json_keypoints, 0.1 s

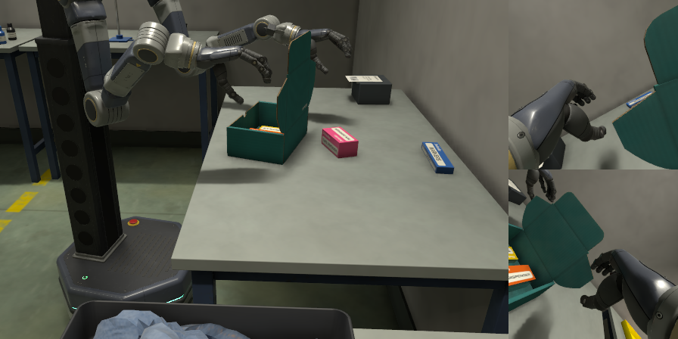R 547 -309 1004, 62 3 -78, 71 41 57, 60, tips 15 10 125, 21 84 126, 4 85 125, -13 85 121, -28 87 109. L 704 56 993, 63 -24 -74, -77 -5 -64, 61, tips 15 -9 124, 21 -85 125, 4 -85 126, -12 -85 122, -27 -83 111. Base. Camera 793 -1307 1299, -21 88 -44, 97 24 1
{"right": {"points": [472.9, -312.7, 1098.6, 519.0, -325.8, 981.5, 575.5, -293.0, 1027.3], "thumb": [15.2, 9.9, 124.5], "index": [21.0, 84.3, 125.6], "middle": [4.1, 84.9, 125.3], "ring": [-12.7, 84.8, 121.4], "little": [-27.6, 87.2, 108.9]}, "left": {"points": [627.7, 85.5, 1081.5, 672.7, 54.3, 967.4, 734.4, 58.3, 1019.0], "thumb": [15.1, -9.2, 124.2], "index": [20.8, -84.7, 125.5], "middle": [4.3, -84.8, 125.7], "ring": [-12.4, -85.3, 121.7], "little": [-27.0, -83.1, 110.8]}, "base": [0.0, 0.0, 0.000]}

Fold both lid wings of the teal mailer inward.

{"right": {"points": [487.6, -332.0, 1099.4, 534.4, -338.2, 982.1, 593.1, -316.5, 1031.5], "thumb": [15.0, 9.6, 124.5], "index": [21.7, 84.4, 125.6], "middle": [4.2, 84.3, 124.5], "ring": [-12.7, 84.6, 121.4], "little": [-27.6, 87.8, 108.8]}, "left": {"points": [627.8, 85.4, 1081.4, 672.8, 54.2, 967.3, 734.4, 58.3, 1018.9], "thumb": [15.3, -8.7, 124.2], "index": [20.9, -84.6, 125.5], "middle": [4.2, -84.6, 125.7], "ring": [-12.4, -85.5, 121.7], "little": [-27.9, -86.6, 109.4]}, "base": [-0.1, 0.1, 0.000]}
